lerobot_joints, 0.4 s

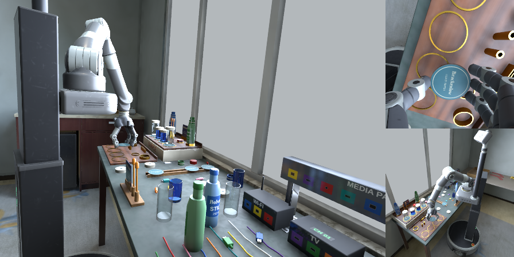R joints -67 53 -22 112 40 26 -6, 387 356 81, 2 0 -100, 99 14 2, 75, tips 0 -48 176, 30 44 178, 0 50 178, -30 43 178. Torso joints 877. Base. Camera -201 -937 421, 66 73 -15, 75 -66 8
{"j1.pos": -66.8, "j2.pos": 53.1, "j3.pos": -21.7, "j4.pos": 112.3, "j5.pos": 40.4, "j6.pos": 25.9, "j7.pos": -5.8, "grip.pos": 49, "thumb_x.pos": 0.0, "thumb_y.pos": -48.3, "thumb_z.pos": 175.7, "index_x.pos": 30.3, "index_y.pos": 43.5, "index_z.pos": 178.1, "middle_x.pos": 0.0, "middle_y.pos": 49.5, "middle_z.pos": 178.1, "ring_x.pos": -30.3, "ring_y.pos": 43.5, "ring_z.pos": 178.1, "t1.pos": 877.5, "forward.pos": 0.0, "left.pos": 0.0, "turn_left.pos": 0.0}

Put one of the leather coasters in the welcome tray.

{"j1.pos": -78.3, "j2.pos": 61.8, "j3.pos": -28.1, "j4.pos": 100.8, "j5.pos": 42.7, "j6.pos": 34.8, "j7.pos": 13.6, "grip.pos": 39, "thumb_x.pos": 0.0, "thumb_y.pos": -43.7, "thumb_z.pos": 175.5, "index_x.pos": 30.3, "index_y.pos": 44.0, "index_z.pos": 178.0, "middle_x.pos": 0.0, "middle_y.pos": 42.0, "middle_z.pos": 177.3, "ring_x.pos": -30.3, "ring_y.pos": 44.0, "ring_z.pos": 178.0, "t1.pos": 878.3, "forward.pos": 0.0, "left.pos": 0.0, "turn_left.pos": 0.0}
